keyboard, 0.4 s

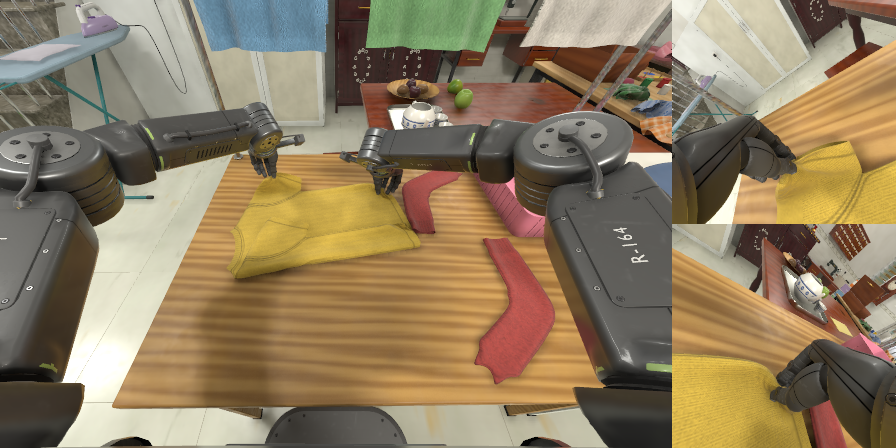R 125 449 532, 0 100 0, 54 0 84, 0, tips 13 30 105, 18 41 105, 7 41 105, -11 38 102, -24 40 92. L -173 410 554, 0 100 -1, 38 -1 -93, 0, tips 13 -34 106, 18 -44 106, 4 -40 106, -10 -38 102, -23 -40 92. Base. Head 0 48. Camera 1250, 0 75 66, 100 0 0

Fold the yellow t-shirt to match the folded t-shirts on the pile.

R> d3 r9 s3 q2 L> s1
